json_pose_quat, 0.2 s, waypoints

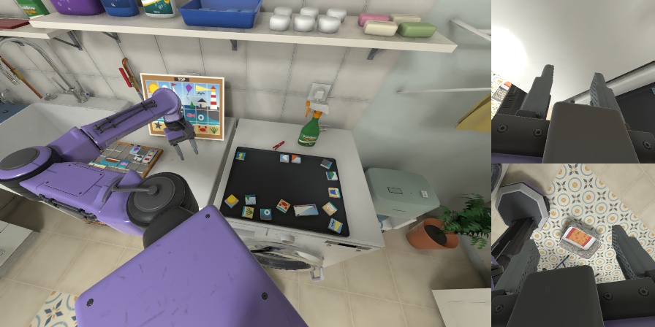R 258 -561 464, 0 0 -100, 0 -100 0, 94. L 211 549 89, -3 -20 -98, 99 -15 -1, 48. Base. Head 50 52. Camera 98 57 609, 39 47 -79, 77 -64 0
{"right": {"position": [0.258, -0.561, 0.464], "rotation": [0.000, 1.000, 0.000, 0.000], "gripper": 0.094}, "left": {"position": [0.211, 0.549, 0.089], "rotation": [0.064, 0.753, 0.650, -0.078], "gripper": 0.048}, "base": [0.000, 0.000, 0.000], "head": [0.877, 0.915]}

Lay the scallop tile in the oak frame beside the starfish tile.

{"left": {"position": [0.275, 0.474, 0.089], "rotation": [0.058, 0.830, 0.548, -0.085]}, "head": [0.875, 0.915]}
